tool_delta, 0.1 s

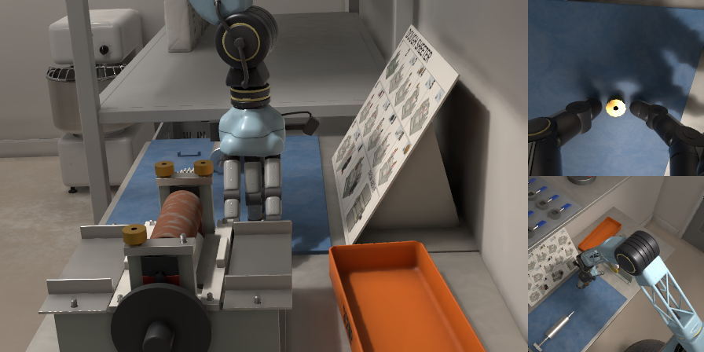R -31 471 1114, 0 100 1, -3 1 -100, 34, tips 0 -30 175, 30 125 157, 0 28 178, -30 121 161. Camera 503, -1 35 94, 100 4 0

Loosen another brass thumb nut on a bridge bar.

R500500500500500500501t500499500i500500500m500500500r500505496
